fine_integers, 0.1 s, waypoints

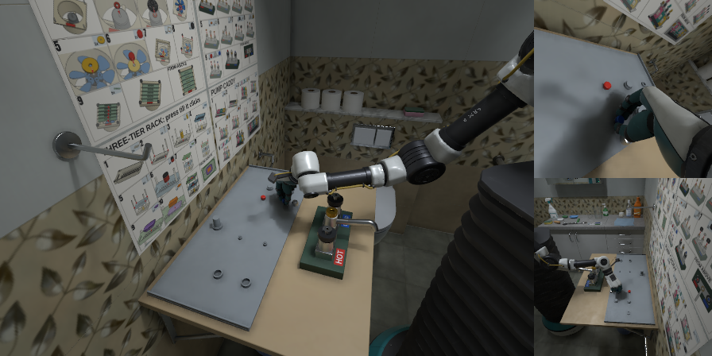R 461 -507 31, 0 0 -100, 25 -97 0, 12, tips 15 34 125, 24 61 125, 6 60 125, -10 41 59, -21 41 53. Base. Camera 641 253 638, -13 -83 -55, -98 17 -3
46099,-50729,3062,-31117,-3971,30,1174,1511,3374,12463,2383,6067,12512,650,6030,12537,-1017,4097,5910,-2130,4077,5337,0,0,0

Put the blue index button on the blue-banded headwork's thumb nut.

46011,-50572,4456,-31121,-3976,26,0,1581,4179,12252,2287,5847,12462,628,5547,12350,-1023,4149,5810,-2073,4073,5334,22,-76,7
